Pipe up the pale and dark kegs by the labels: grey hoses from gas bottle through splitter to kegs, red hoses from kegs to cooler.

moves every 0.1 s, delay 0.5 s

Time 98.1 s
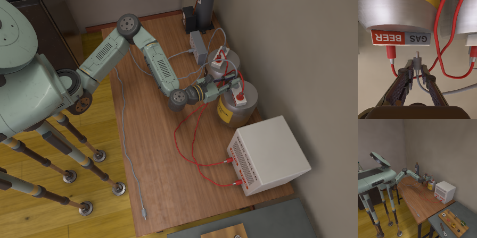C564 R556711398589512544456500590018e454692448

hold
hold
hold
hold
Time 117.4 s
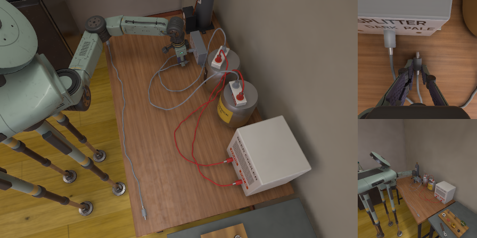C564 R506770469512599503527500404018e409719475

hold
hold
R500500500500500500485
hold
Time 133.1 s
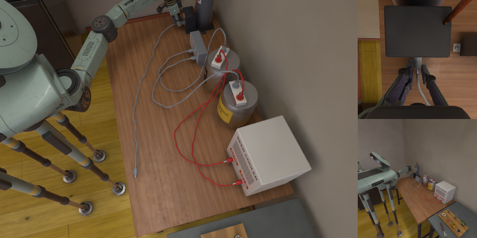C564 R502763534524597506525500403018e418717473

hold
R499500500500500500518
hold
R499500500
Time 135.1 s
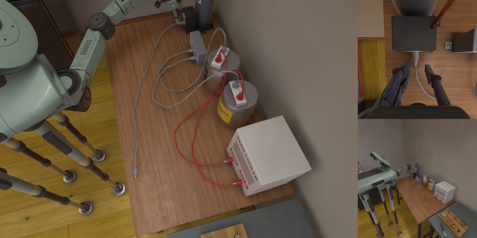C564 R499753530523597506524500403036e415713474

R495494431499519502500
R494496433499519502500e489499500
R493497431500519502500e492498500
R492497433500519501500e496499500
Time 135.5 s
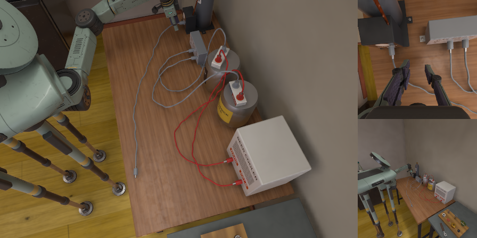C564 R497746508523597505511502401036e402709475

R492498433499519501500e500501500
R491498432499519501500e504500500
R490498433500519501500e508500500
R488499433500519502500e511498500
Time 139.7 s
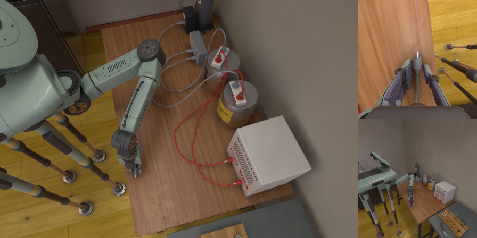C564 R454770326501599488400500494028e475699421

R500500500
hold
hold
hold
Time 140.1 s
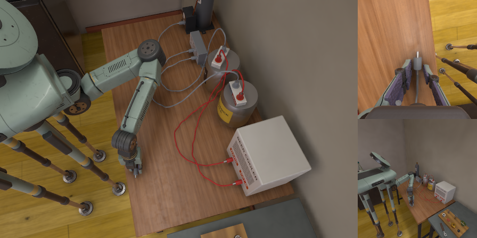C564 R454770326501599488400500494028e475700421

hold
hold
R500492500
R500484501
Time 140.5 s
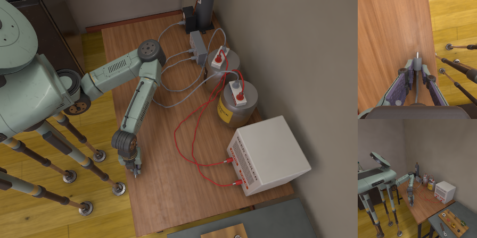C564 R454770326501599488400500494018e475700421

R501475504
R502468509
R504468523
R508471540e473498545
R511477554e463506557
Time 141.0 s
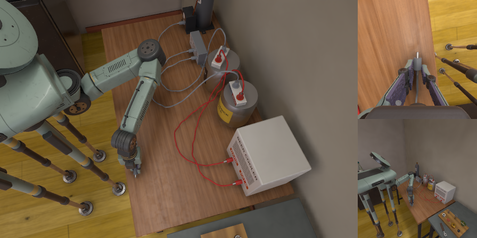C564 R454768326501599488400500494018e475699421

R512482561e455514561
R513487564e450521559
R513490567e446525553
R513493567e444526546
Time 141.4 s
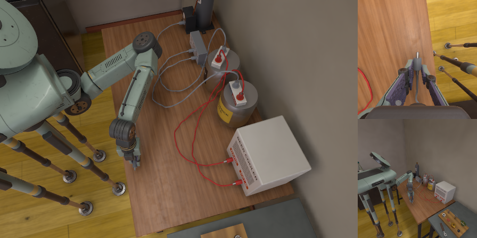C564 R454757331501599488400500494018e471696427

R513496566501498500500e444525536
R514498565501491500500e443521530
R514500564501485500500e436501524
R514501567501477500500e433495519
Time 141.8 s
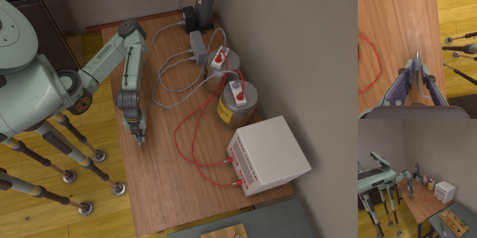C564 R459749355501599487400500494018e453701452

R514502567501472500500e441498512
R515503566501469500500e450503508
R515505566501468500500
R515506566501469500500
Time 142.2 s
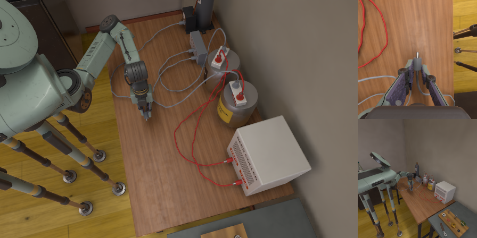C564 R466746386502599487401500486018e429713469

R516508566501469500500
R517509567501468500500e478501500
R517510566501468500500e485497499
R517511567501468500500
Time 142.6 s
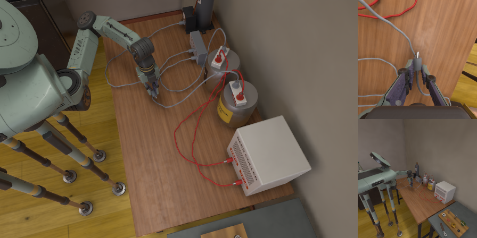C564 R471747410506599488411499454018e404712476

R518512565501468500500
R520514565501468500500
R521515562501469500500e511500501
R523516560502470499500e516500500
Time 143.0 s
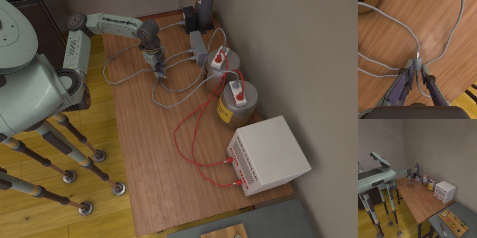C564 R479750441510599492445499416018e392714476

R526517558502473499500e522501500
R530518550501480500500e530505499
R531515538501488500500e533502498
R527512523502494500500
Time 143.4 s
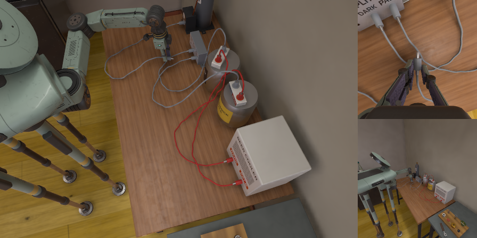C564 R486756468511599497488498401018e391715476

R521507511
R512504503
hold
hold
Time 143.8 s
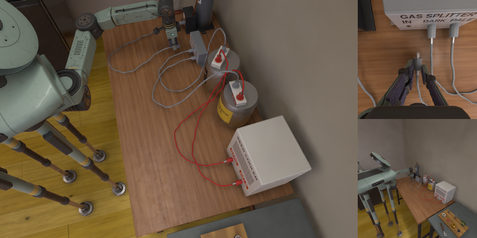C564 R497762491511599501522499402018e400715476

R501500499
hold
hold
hold
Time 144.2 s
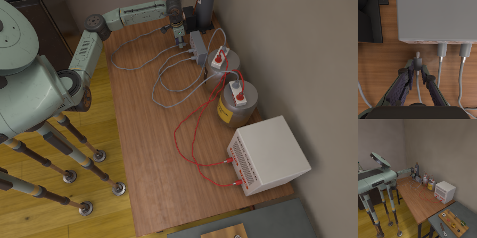C564 R504765495511599503525500403018e409716475

R506500501
R512500502
R513500501
R509500502
R506499502
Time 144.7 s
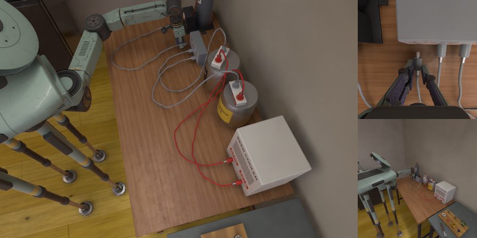C564 R504765495512599503525500403018e409717475

R504500501500500499500
R503500500
hold
hold
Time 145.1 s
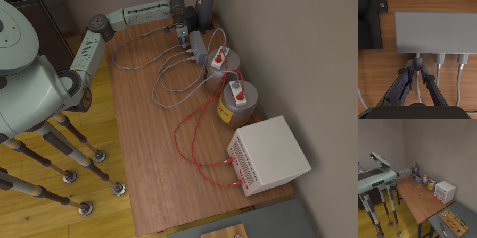C564 R509765496511599503525500403018e414717474

hold
hold
R502499501
hold
R504499501
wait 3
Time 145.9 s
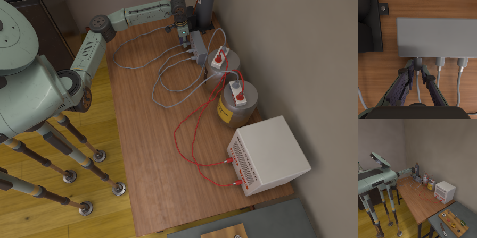C564 R509765496512599503525500403018e415717474

R505500500
R507500501501500497500
R510499501
R510498501501500497500
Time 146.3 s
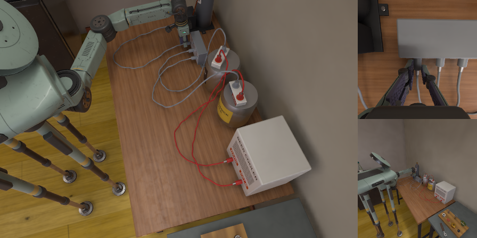C564 R510765497511599503525500403018e416717474

R513498501501500496500
R514498501501501495500
hold
hold
R507498500501500497500
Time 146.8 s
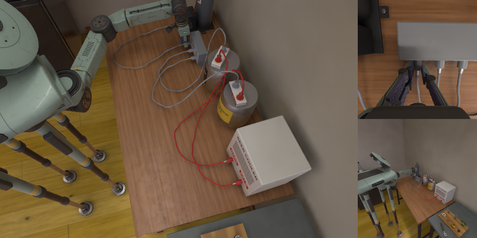C564 R511765497512599503525500403018e416717474

R504499500501500499500
R501500500500500500500
R499500500500501500500
hold
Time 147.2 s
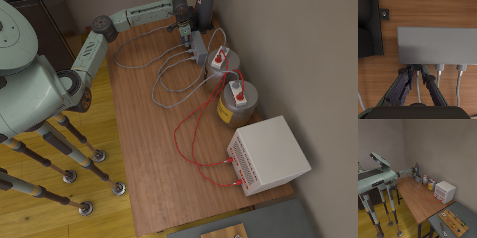C564 R512765497513599503525500403018e418717473

hold
hold
hold
R499500500500500500518
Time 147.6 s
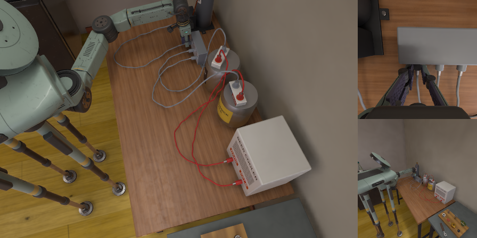C564 R512765497512599503525500403018e418717473

hold
hold
hold
hold
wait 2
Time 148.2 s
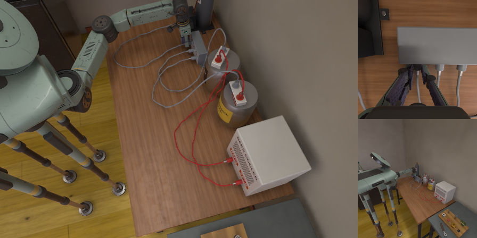C564 R512765497512599503525500403020e418717473

hold
R500498500
R500495499
R499489499e501491500
R498483499e499487499
R497474500
R496466500
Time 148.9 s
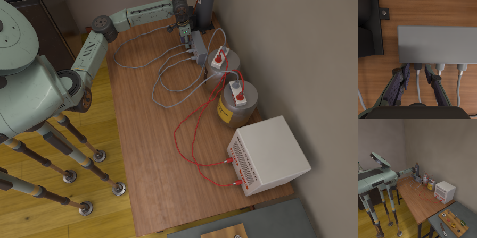C564 R512765497512599503525500403036e417717473

R497458499
R497455499
R497457499e506476495
R497462499e504476494
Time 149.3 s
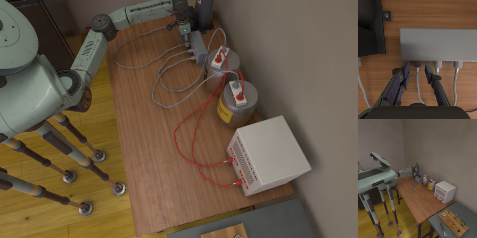C564 R511761497512599503525500403036e417714473

R498471499
R499480500
R500490500
R500496500
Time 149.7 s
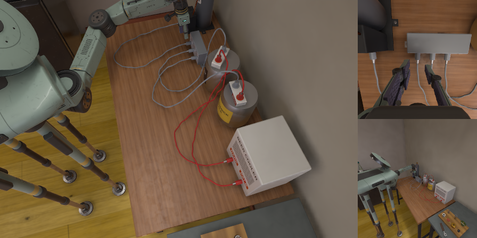C564 R510744497512599503525500403036e418707472

hold
hold
hold
hold
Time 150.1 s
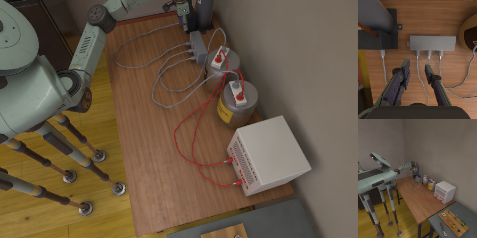C564 R509732496512599503525500403036e419699470

hold
hold
hold
hold
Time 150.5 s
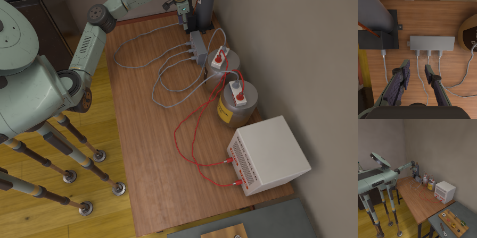C564 R509730496512599503525500403036e420699470

hold
hold
hold
hold
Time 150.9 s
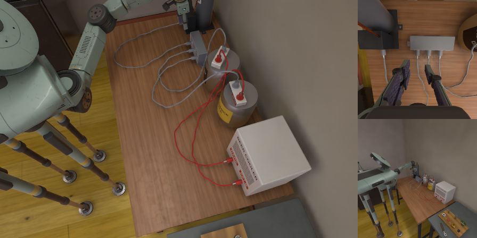C564 R509730496512599503525500403036e420699470

hold
hold
hold
hold
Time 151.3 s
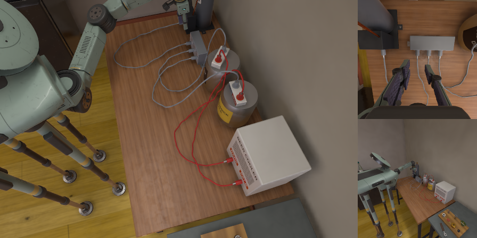C564 R509730496512599503525500403036e420699470

done
